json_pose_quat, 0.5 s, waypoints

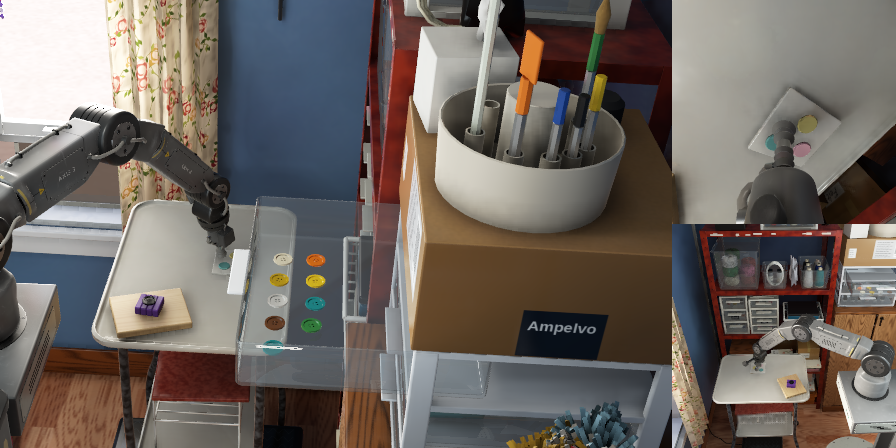R 590 -356 772, 19 -13 -97, 73 -65 23, 0. Base. Camera -1229 -509 2063, 83 -4 -55, -1 -100 6
{"arm": {"position": [0.590, -0.356, 0.772], "rotation": [0.098, 0.906, 0.408, 0.059], "gripper": 0.000}, "base": [0.000, 0.000, 0.000]}

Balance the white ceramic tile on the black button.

{"arm": {"position": [0.596, -0.362, 0.754], "rotation": [0.089, 0.907, 0.408, 0.054]}}
